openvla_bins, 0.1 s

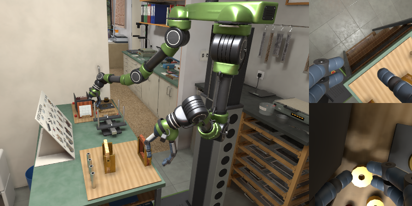R -479 22 1728, -14 87 48, 73 -24 64, 20, tips 0 -19 145, 12 17 146, -12 20 147. L 12 204 815, -28 92 27, -92 -33 19, 46, tips 0 32 145, 12 -31 147, -12 -31 147. Base. Camera 1605, 4 -93 -38

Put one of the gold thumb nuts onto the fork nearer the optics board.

130 111 118 128 120 125 11 128 128 128 128 128 128 128 128 128 128 128 128 128 128 128 94 128 128 128 128 128 128 128 128 128 128 128 128
